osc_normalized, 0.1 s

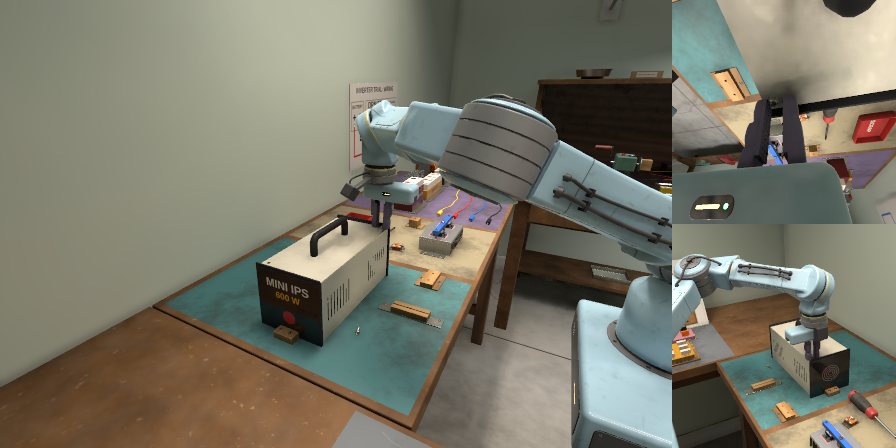R 572 27 931, 0 0 -100, 100 0 0, 14. Camera 276 684 1209, 48 -79 -37, -86 -52 -1

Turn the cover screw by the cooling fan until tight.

[-0.008, 0.023, 0.000, 0.000, 0.000, 0.000, 0.67]
